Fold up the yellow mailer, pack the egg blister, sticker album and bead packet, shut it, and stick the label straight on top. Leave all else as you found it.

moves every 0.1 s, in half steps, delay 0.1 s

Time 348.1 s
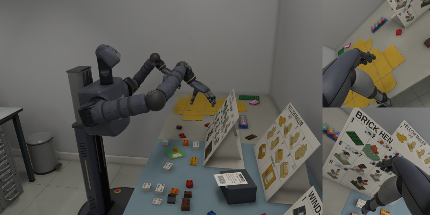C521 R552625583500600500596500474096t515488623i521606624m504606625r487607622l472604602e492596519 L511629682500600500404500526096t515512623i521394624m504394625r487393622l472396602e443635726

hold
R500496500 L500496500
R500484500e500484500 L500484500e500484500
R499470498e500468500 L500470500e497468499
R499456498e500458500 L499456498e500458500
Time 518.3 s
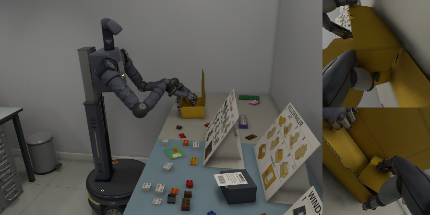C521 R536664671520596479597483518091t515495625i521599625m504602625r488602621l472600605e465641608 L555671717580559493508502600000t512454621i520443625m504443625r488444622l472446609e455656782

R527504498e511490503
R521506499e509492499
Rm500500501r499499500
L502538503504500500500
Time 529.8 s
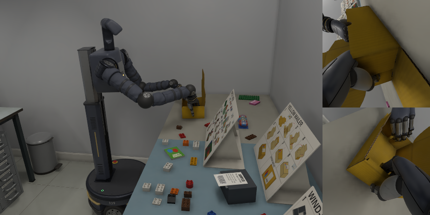C521 R547674662517598492509507599008t515539622i520561624m504562623r488562620l472562609e475624600 L556671717585552493507501600000t513454621i520443625m504443625r488444622l472446609e452657783

Ri499479491r501495498 L502538503
hold
hold
hold
hold
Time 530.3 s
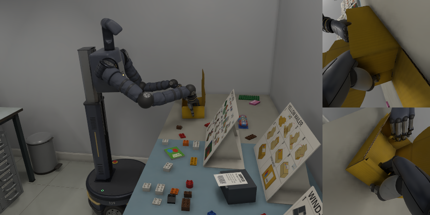C521 R548674662517598492509506599007t516538623i524560624m503560623r488560620l472562609e475624600 L556671717585552493507501600000t513454621i520443625m504443625r488444622l472446609e452657783

hold
R504508502t503528486i496484493m501493496r500497499
R504514502t502520491i496488495m501495497r500498500
R504516502t501516494i497490496m501496498r500499500
R505518504t501513496i498492498m500497499
Rt501510497i499493498
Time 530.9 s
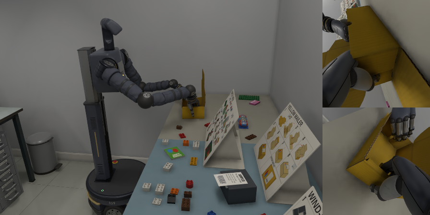C521 R547674662517598492509506599008t516538623i521560624m504561623r488560620l472562609e475624601 L556671717585552493507501600000t513454621i520443625m504443626r488444622l472446609e452657783

Rt501510497i499495498m500498499
Rt502510497i500496499m500499500
R504516500t502509497i500497499m501500500
Rr499500500
Rt501509497i500497499
R504514500500500500500t501512497i500496499
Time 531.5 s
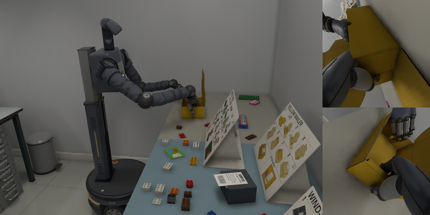C521 R548675662517598493509506599010t515536623i521560624m505561623r488560620l472562609e475624601 L556671717585552494507501600000t513454621i520443625m504443626r488444622l472446609e452657783

R503516501500500488500t503521492i499491497m500496499r501498500
R502516499500500477500t503525490i499488496m500495498
R500516500502498468500t503525489i499488496m500494498r501497499l500499500
R501518502502498466500i500488496m500494498r500496499l500498500
